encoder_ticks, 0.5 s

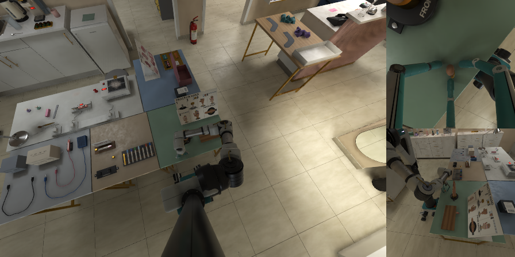R joints 51 29 -93 103 -128 78 78, 319 -15 16, -1 0 -100, -100 -2 1, 39, tips 0 -26 199, 22 13 200, -23 14 200. Torso joints 513. Base. Camera 31 -26 1234, 37 -13 -92, -34 -94 0
2632,2374,993,3218,588,2939,2936,39,0,-26,199,22,13,200,-23,14,200,513,0,0,2048

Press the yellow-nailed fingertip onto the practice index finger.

2540,2381,1104,3226,531,2998,3427,39,0,-26,199,23,12,200,-23,14,200,513,0,0,2048
